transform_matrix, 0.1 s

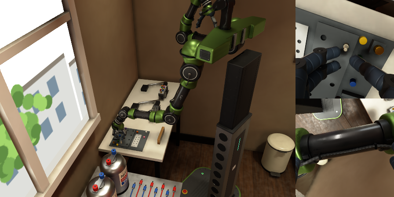R 276 -195 1626, 0 0 -100, 100 0 0, 126, tips 0 -75 146, 12 74 147, -12 74 147. L 524 469 918, -9 -1 -100, 74 67 -7, 12, tips 0 15 145, 12 -14 146, -12 -14 146. Base. Camera -663 1274 2261, 60 -56 -58, -71 -70 -5
right matrix: 0.000 1.000 -0.004 0.276 1.000 0.000 0.000 -0.195 0.000 -0.004 -1.000 1.626; gripper: 0.126; thumb: 0.000 -0.075 0.146; index: 0.012 0.074 0.147; middle: -0.012 0.074 0.147
left matrix: -0.672 0.735 -0.091 0.524 0.739 0.674 -0.009 0.469 0.055 -0.073 -0.996 0.918; gripper: 0.012; thumb: 0.000 0.015 0.145; index: 0.012 -0.014 0.146; middle: -0.012 -0.014 0.146
base: 0.000 0.000 0.000

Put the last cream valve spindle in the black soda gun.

right matrix: 0.001 1.000 -0.003 0.276 1.000 -0.001 0.000 -0.196 0.000 -0.003 -1.000 1.626
left matrix: -0.670 0.737 -0.089 0.524 0.740 0.673 -0.002 0.473 0.058 -0.068 -0.996 0.911; thumb: 0.000 0.016 0.145; index: 0.012 -0.015 0.146
base: 0.000 0.000 -0.001
